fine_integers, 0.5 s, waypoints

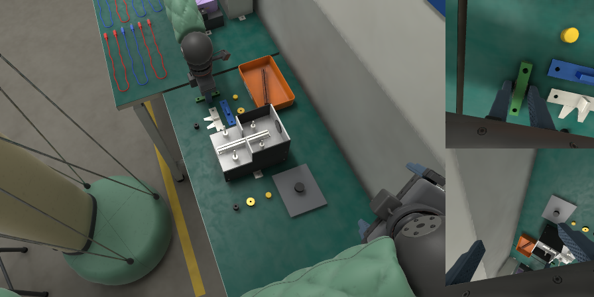R 898 -267 330, 22 56 -80, -61 -56 -56, 110. L 572 224 15, 0 0 -100, 28 -96 0, 25. Base. Camera 666 -416 836, -6 47 -88, 99 -6 -10
89788,-26748,32956,-23300,9107,18,11000,57170,22389,1457,31099,4386,-70,2546,0,0,0

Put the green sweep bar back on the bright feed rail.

89823,-26739,32936,-23289,9106,28,11000,57235,22385,2183,31098,4387,-76,0,-1,0,-1
